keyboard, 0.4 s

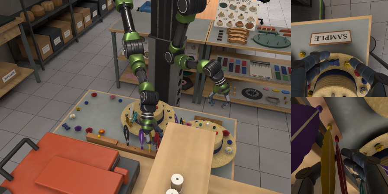R 48 954 826, 35 92 -16, 60 -9 80, 9, tips 0 -13 146, 12 11 147, -12 15 146. L 410 915 1073, 0 100 0, 88 0 -48, 40, tips 0 29 146, 12 -28 146, -12 -28 146. Base. Camera 1086, -1 62 78, 100 1 0

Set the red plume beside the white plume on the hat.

R> x9 thumb 0 6 0 index 0 -5 -1 middle 0 -5 0 L> x1
